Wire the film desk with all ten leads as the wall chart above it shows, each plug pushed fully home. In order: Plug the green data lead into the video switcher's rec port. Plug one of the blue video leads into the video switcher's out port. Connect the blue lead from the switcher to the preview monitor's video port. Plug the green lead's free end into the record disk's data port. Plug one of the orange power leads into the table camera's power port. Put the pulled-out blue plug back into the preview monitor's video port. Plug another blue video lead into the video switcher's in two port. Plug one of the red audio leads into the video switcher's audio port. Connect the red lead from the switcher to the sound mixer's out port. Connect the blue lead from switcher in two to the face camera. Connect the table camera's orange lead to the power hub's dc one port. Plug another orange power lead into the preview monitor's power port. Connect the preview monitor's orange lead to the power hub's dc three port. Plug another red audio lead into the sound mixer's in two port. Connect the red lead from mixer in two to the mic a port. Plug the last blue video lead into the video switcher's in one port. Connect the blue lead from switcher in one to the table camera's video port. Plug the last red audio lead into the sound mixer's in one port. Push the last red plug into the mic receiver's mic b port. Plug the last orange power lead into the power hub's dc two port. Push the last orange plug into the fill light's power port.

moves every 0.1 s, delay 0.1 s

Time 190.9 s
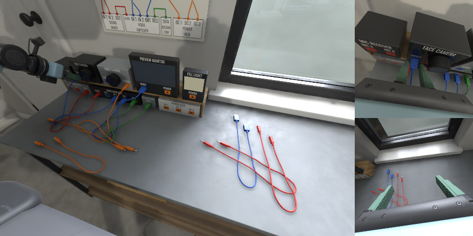C546 R610541289510571570599500485110e640535191 L391576386520570568596500472027e364538273 E517546

L486474463500485500500
L485481464500478500500
L485489469500474499500
L486495472500472499500
L487497473499471500500
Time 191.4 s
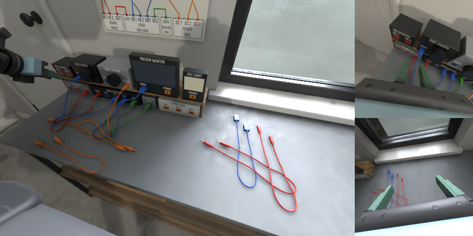C546 R610541289510571570599500485110e640535191 L384567370496570571600499506027e357540259 E517546

L487497474499471500500
L487498473500471500500
L487505472500471500500
L487513473499471500500
L488532480499477500500
